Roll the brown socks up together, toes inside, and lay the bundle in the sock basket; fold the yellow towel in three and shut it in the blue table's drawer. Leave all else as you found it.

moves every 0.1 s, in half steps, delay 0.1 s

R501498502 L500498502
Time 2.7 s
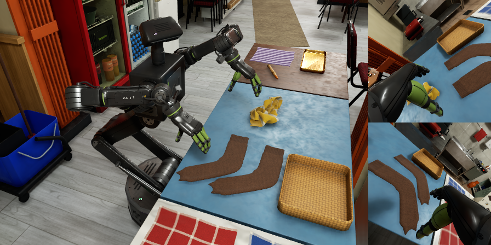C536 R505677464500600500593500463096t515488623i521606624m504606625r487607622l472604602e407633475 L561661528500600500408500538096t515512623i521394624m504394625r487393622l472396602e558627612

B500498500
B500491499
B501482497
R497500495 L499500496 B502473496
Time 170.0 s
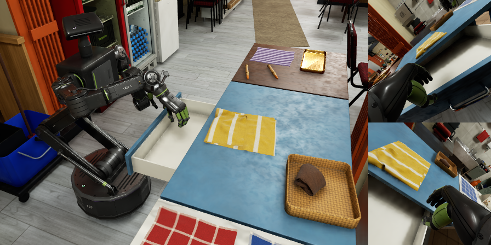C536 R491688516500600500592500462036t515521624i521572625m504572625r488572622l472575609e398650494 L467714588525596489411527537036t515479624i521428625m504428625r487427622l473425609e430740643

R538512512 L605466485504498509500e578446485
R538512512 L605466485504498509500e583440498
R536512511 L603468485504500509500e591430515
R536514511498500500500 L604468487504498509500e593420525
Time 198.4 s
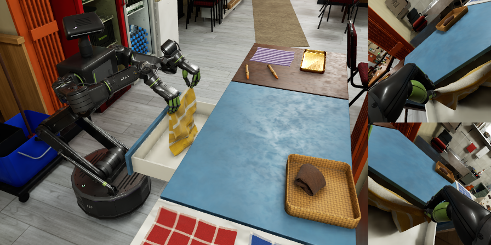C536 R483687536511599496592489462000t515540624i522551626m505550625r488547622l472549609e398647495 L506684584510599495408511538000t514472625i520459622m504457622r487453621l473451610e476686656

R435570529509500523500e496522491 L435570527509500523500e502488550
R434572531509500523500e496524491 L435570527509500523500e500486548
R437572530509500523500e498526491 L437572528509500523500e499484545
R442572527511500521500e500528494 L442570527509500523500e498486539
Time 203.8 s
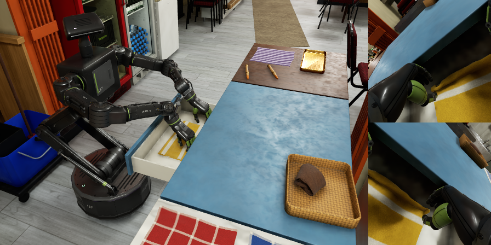C536 R498734530492600503592509462031t515524624i521569625m505569626r487570622l472572609e412669502 L520734578506600497408507538030t515476625i521431625m504431626r488430622l473428609e474694664

R495500503498500493500 L496500501499500496500
R488502505497500489500m500494500r500494500l500495500 L491502504499500496500t500494499i500504500r500505500l500505500
R482504506494500484500t500503500i500496500m500495500r500494500l500495500 L486506507498502493500t500495499i500504500m500506499r500505500l500505500
R477506509491500479500m500495500r500494500l500495500 L483506508498502491500t500496500i500504500m500506499r500505500l500505500
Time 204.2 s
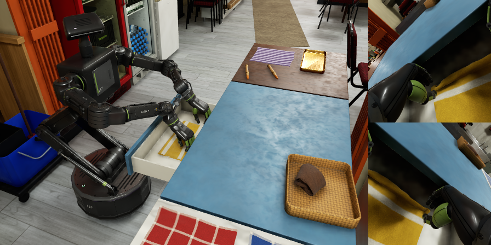C536 R497735531497600501592504462022t515527624i521566625m504563625r487564622l472567609e410670501 L519735578508600496408509538020t515470625i521434625m504436626r488435622l473433609e473695665

R477508511489500477500t500503501i500496501m500495500r500494500l500495500 L482508508496500491500i500504500m500506499r500505500l500505500
R479512509491500479500t500503500i500496500m500496500l500495500 L483510508497500489500t500497500i500505500m500504500r500505500l500505500
R483516508491500479500t500504500i500495500m500497500l500496500 L486514507495500486500t500496500i500505500r500504500l500504500
R488520505492500482500t500505500i500495500 L491518504493500486500t500496500i500505500r500503500
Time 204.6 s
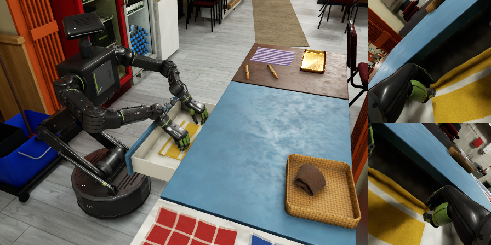C536 R494736532511599495592488462016t515530624i521562626m504558625r487558622l472562609e406673497 L516736580514599494409515538011t515467624i521439625m504442625r488440622l473438609e472698669

R491524502492500483500i500496500 L493524502493500486500t500495498i500502499m500501499
R498524501494500484500t500504500 L498526501493500486500t501485494i499507497m500505498e490518508
R500524500494500484500t500503499i500497499m500499499 L500524500495500486500t500495499i500503500m500501500e491516504
R507518498495500488500t501510497i499494498m500497499 L507518498495500486500t501490496i500506498m500503499e494514500
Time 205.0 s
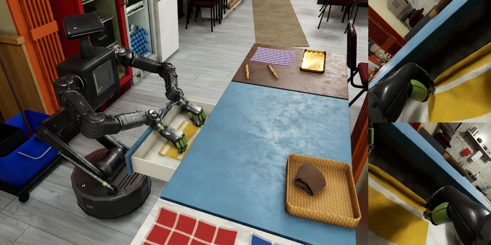C536 R492741533525596490589473463007t515535624i521556626m504556625r487557622l472559609e404679496 L515741580525596490411527537002t516461623i521444625m504444625r488443622l473441609e470702672

R516512494496500491500t500503500i500498500m500499500 L516512494497500489500t501489496i500508497
R525506490498500493500t500508498i500497499m500498500e510506509 L525506490498500493500t500506502i500498500m500498501
R530502487497500495500t501513495i500494497m500497498e516500512 L530502487497500495500i500498501
R533498485497500495500t499497501i500503500m500502500 L533498485
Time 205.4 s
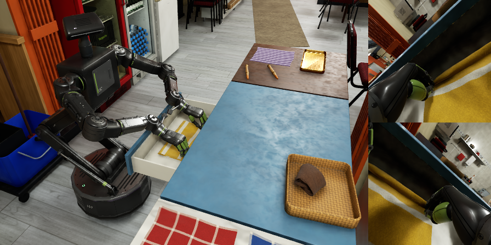C536 R496745531533593487586464464000t516541623i521553625m504554625r487557622l472559609e405682497 L519745579533593487414536536000t515455622i521446624m504447624r488444622l473441609e469705671

R533498485i500503501m500503501 L532496487499500496500t500503501
R526494488499500498500 L525492490
R516484494499500498500 L514486495499500498500
R500474502 L498476501
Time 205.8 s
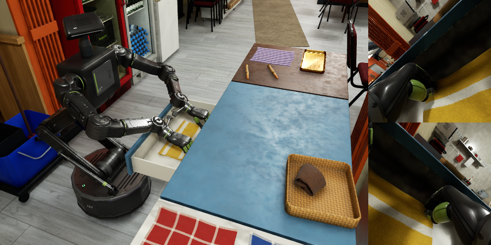C536 R503745528535593486585462465002t515539624i521556625m504556625r487557622l472559609e408683500 L526745576536592486415538536003t515462624i521444625m504444625r488444622l473441609e469704667

R483466508501500502500 L482466508500500502500
R467458515504500509500e487466484 L465456516504500509500
R454450519506500516500e484452482 L451450521506500516500
R454452519508500517500e487458486 L450454520508500518500
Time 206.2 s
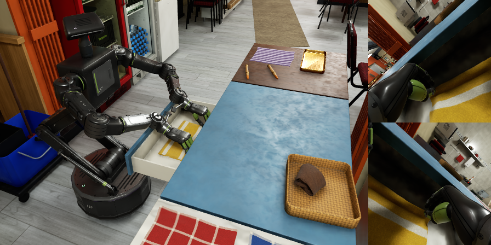C536 R500739530533593487586464464003t515538624i521556625m504556625r487557622l472559609e406679498 L523739577533593487414536536003t515462624i521444625m504444625r488444622l473441609e470702669

R463464515507500514500e492468492 L461464517507500514500
R477480511504500509500 L477480511504500509500
L490492506
L498496501
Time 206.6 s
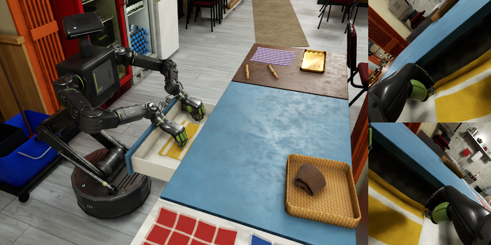C536 R492732533523597491590475463003t515538624i521556625m504556625r487557622l472559609e404671495 L514731581524597490411525537003t515462624i521444625m504444625r488444622l473441609e472697672

hold
hold
hold
R504512499499500498500 L502512499499500496500
R509530496496500491500 L507530496496500491500
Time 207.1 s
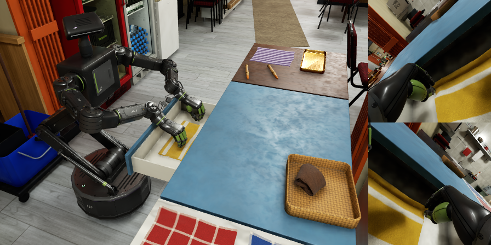C536 R492731533523597491590475463003t515538624i521556625m504556625r487557622l472559609e404671495 L514731581523597491411525537003t515462624i521444625m504444625r488444622l473441609e472697672

R517548492493500486500 L514548493493500486500
R521554489492500483500 L520554493492500482500e486532497
R525544490492500483500 L523544491494500484500e489524493
R528526488493500486500 L523526489495500488500e495516488
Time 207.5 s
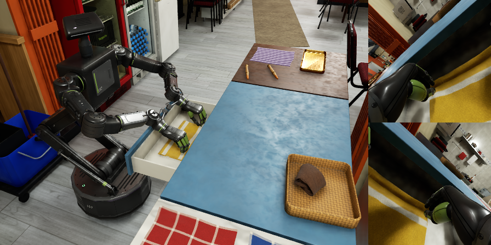C536 R496740531532594487587466464003t515538624i521556625m504556625r487557622l472559609e405679497 L517740579532594487413535536003t515462624i521444625m504444625r488444622l473441609e469703672

R528514488497500489500 L524514487494500490500
R525510490498500493500 L523510489496500491500
R523506489497500495500 L522508493
R518508492 L518508494
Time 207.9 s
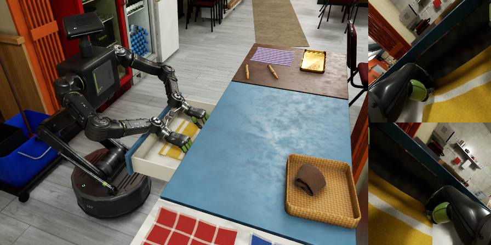C536 R503745529539591484584458465003t515538624i521556625m504556625r487557622l472559609e407684499 L523745577539591484416543535003t515462624i521444625m504444625r488444622l473441609e468706669

R514506495e510500509 L514504495
R509502496 L509502496
R505500497
R502498499 L500496500
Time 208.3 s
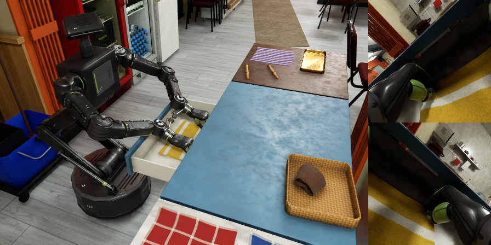C536 R506747527540590483584457466003t515538624i521556625m504556625r487557622l472559609e409685501 L526747576540590484416543534003t515462624i521444625m504444625r488444622l473441609e468706667

R500486500 L500486500
R498474501 L498476501
R493464504502500500500 L493464502
R486456507503500505500 L486456507501500504500
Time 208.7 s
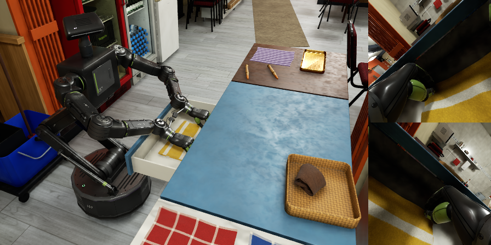C536 R507745527540590483583457466003t515538624i521556625m504556625r487557622l472559609e409684501 L527745575540590484417543534003t515462624i521444625m504444625r488444622l473441609e469705667

R466446514507500514500e490452483 L467448515506500516500e515464514
R445442523511500523500e485440480 L449444522511500523500e517456515
R443450523511500523500e485446484 L447450522511500523500
R456464520507500520500e488464489 L458464518509500521500
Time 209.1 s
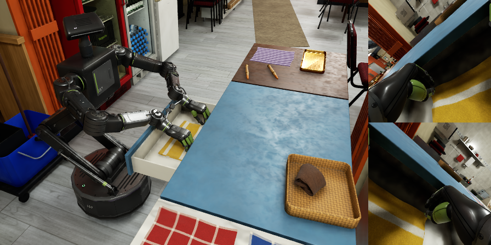C536 R499734530531594488587467464003t515538624i521556625m504556625r487557622l472559609e406675497 L520734578531594487413534536003t515462624i521444625m504444625r488444622l473441609e471699670

R474482512e497484497 L477482511
R492492506501500504500
L498500501
hold
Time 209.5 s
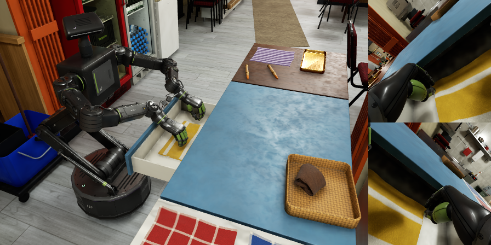C536 R493730533522597491590476463003t515538624i521556625m504556625r487557622l472559609e404670496 L514730581522597491410524537003t515462624i521444625m504444625r488444622l473441609e472695671

Rt500494500i500506500m500506500r500506500l500506500 Lt500506500i500494500m500493500r500494500l500494500
R500502498t500482500i500518500m500518500r500515500l499515500 L500502498t500518500i500482500m500486500r500485500l500487501
R505508497500500498500m500515500l499515501 L503510497499500498500t500520500i500481500m500481500l500481500
R507518498499500496500m500511500r500510500l500511500 L505518497r500489500
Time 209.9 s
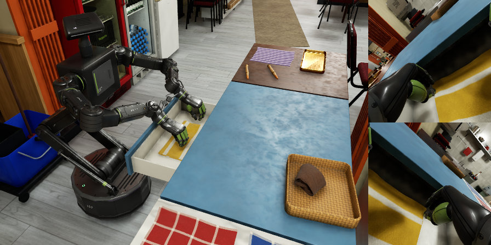C536 R493730532522597491590476463015t515532624i521562625m504562625r487563622l472565609e404670496 L514730580522597491410524537015t515468624i521438625m504438625r487438622l472436609e472696671

R509522498497500495500r500505500l501505500 L505522497499500496500m500492500r500492500
R509524496499500496500 L505522495497500495500t500502500
R510524494499500496500 L505524495497500495500
R510524494497500495500 L505524495497500495500
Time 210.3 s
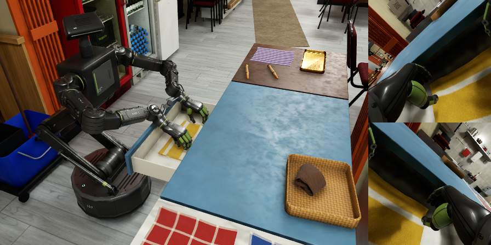C536 R495735532525596490589473463038t515520624i521574625m504573625r487573622l472576609e405674496 L516735579525596490411527537044t515483624i521424625m504424625r487424622l473422609e471698671

R511522497497500495500 L506522493497500495500
R514522495 L510522492
R517520492502500500500 L517520492501500502500
R521518491503500505500e514502512 L520518493503500505500
